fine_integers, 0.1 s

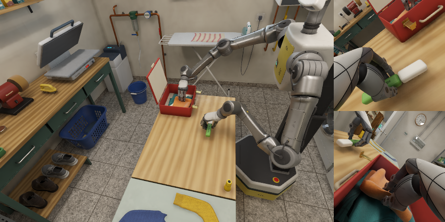R 699 22 58, 2 44 -90, -4 90 44, 7, tips 15 31 135, 26 54 136, 6 55 138, -11 53 132. L 477 243 44, 1 -4 -100, -100 5 -1, 25, tips 15 -30 134, 25 -71 136, 6 -71 135, -12 -71 131. Base. Camera 438 1062 934, 27 -69 -67, -96 -28 -10
69887,2246,5849,-474,30336,6982,669,1530,3148,13536,2553,5374,13558,647,5500,13751,-1136,5301,13208,47671,24349,4414,21578,-22592,517,2470,1516,-3004,13438,2470,-7104,13579,645,-7083,13524,-1159,-7050,13146,0,0,0

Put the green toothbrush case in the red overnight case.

69864,2076,5712,-457,30339,6948,0,1822,5595,12830,2187,4192,13058,607,4612,13254,-1125,5180,13107,47660,24349,4432,21577,-22590,523,984,1513,-3389,13345,2470,-6904,13479,642,-6943,13478,-1158,-6978,13127,-9,3,0
